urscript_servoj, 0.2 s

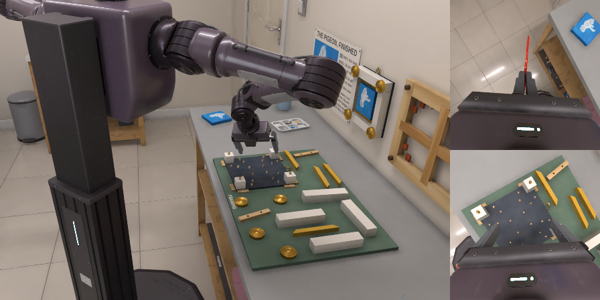R joints 48 82 -86 136 -35 -49 98, 374 -254 112, 50 -1 -87, 28 -95 17, 110. L joints -29 97 16 126 -58 -21 135, 440 362 197, 41 8 -91, 18 -98 0, 3. Torso joints 761. Base. Camera -651 -784 725, 74 48 -47, 55 -84 1
servoj([0.8393, 1.4315, -1.5020, 2.3672, -0.6048, -0.8595, 1.7051]) # right
rq_move(0) # right
servoj([-0.5133, 1.7008, 0.2879, 2.2003, -1.0170, -0.3657, 2.3619]) # left
rq_move(247) # left
set_torso([0.761])
set_base([0.000, 0.000, 0.0000])

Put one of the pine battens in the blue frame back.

servoj([0.9158, 1.5966, -1.5795, 2.3961, -0.7225, -0.7441, 1.8783]) # right
servoj([-0.5111, 1.6996, 0.2880, 2.2006, -1.0198, -0.3649, 2.3620]) # left
rq_move(255) # left
